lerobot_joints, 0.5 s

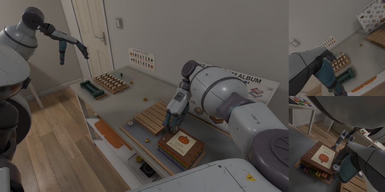R joints 133 31 -95 88 128 -109 -120, 680 -102 878, -3 1 -100, -100 -3 3, 34, tips 21 31 154, 33 85 155, 9 85 154. L joints 10 78 71 125 89 -98 23, 490 527 1083, 0 0 -100, -100 0 0, 119, tips 21 14 152, 30 -130 154, 6 -130 154. Torso joints 265. Base. Camera 279 -374 1353, 53 65 -55, 76 -65 -3
{"right_j1.pos": 132.5, "right_j2.pos": 31.1, "right_j3.pos": -95.2, "right_j4.pos": 88.0, "right_j5.pos": 127.9, "right_j6.pos": -108.9, "right_j7.pos": -120.4, "right_grip.pos": 28, "right_thumb_x.pos": 21.1, "right_thumb_y.pos": 31.1, "right_thumb_z.pos": 153.5, "right_index_x.pos": 33.5, "right_index_y.pos": 84.9, "right_index_z.pos": 154.7, "right_middle_x.pos": 8.6, "right_middle_y.pos": 85.3, "right_middle_z.pos": 154.2, "left_j1.pos": 10.0, "left_j2.pos": 77.5, "left_j3.pos": 70.9, "left_j4.pos": 124.7, "left_j5.pos": 89.2, "left_j6.pos": -98.5, "left_j7.pos": 23.1, "left_grip.pos": 100, "left_thumb_x.pos": 21.4, "left_thumb_y.pos": 13.5, "left_thumb_z.pos": 151.9, "left_index_x.pos": 29.9, "left_index_y.pos": -129.6, "left_index_z.pos": 153.6, "left_middle_x.pos": 5.8, "left_middle_y.pos": -130.1, "left_middle_z.pos": 154.5, "t1.pos": 264.6, "forward.pos": 0.0, "left.pos": 0.0, "turn_left.pos": 0.0}

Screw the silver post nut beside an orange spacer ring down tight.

{"right_j1.pos": 132.3, "right_j2.pos": 31.3, "right_j3.pos": -95.4, "right_j4.pos": 88.6, "right_j5.pos": 127.6, "right_j6.pos": -108.6, "right_j7.pos": -119.9, "right_grip.pos": 18, "right_thumb_x.pos": 21.2, "right_thumb_y.pos": 38.6, "right_thumb_z.pos": 153.5, "right_index_x.pos": 33.5, "right_index_y.pos": 78.8, "right_index_z.pos": 154.7, "right_middle_x.pos": 8.7, "right_middle_y.pos": 81.3, "right_middle_z.pos": 154.2, "left_j1.pos": 10.0, "left_j2.pos": 77.5, "left_j3.pos": 70.9, "left_j4.pos": 124.7, "left_j5.pos": 89.2, "left_j6.pos": -98.4, "left_j7.pos": 23.1, "left_grip.pos": 100, "left_thumb_x.pos": 21.4, "left_thumb_y.pos": 13.5, "left_thumb_z.pos": 151.9, "left_index_x.pos": 29.9, "left_index_y.pos": -129.6, "left_index_z.pos": 153.6, "left_middle_x.pos": 5.8, "left_middle_y.pos": -130.1, "left_middle_z.pos": 154.5, "t1.pos": 264.6, "forward.pos": 0.0, "left.pos": -0.1, "turn_left.pos": 0.0}
